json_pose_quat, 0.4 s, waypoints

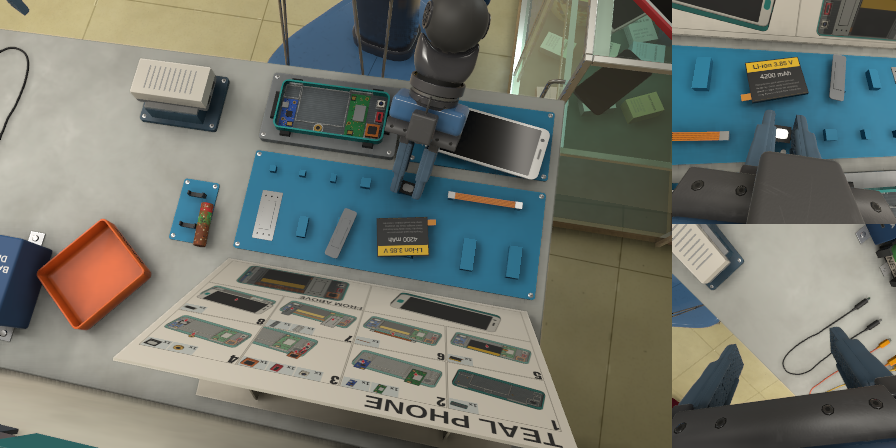R 521 -272 1046, 8 5 -100, 97 -25 7, 94. L 451 280 875, 73 5 -68, 6 -100 -1, 20. Base. Camera 698 357 1620, -20 -19 -96, -41 91 -9
{"right": {"position": [0.521, -0.272, 1.046], "rotation": [0.006, 0.789, 0.613, 0.049], "gripper": 0.094}, "left": {"position": [0.451, 0.280, 0.875], "rotation": [0.015, -0.915, -0.028, -0.401], "gripper": 0.020}, "base": [0.000, 0.000, 0.000]}

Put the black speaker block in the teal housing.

{"left": {"position": [0.400, 0.138, 0.901], "rotation": [-0.047, -0.905, -0.115, -0.407], "gripper": 0.019}}
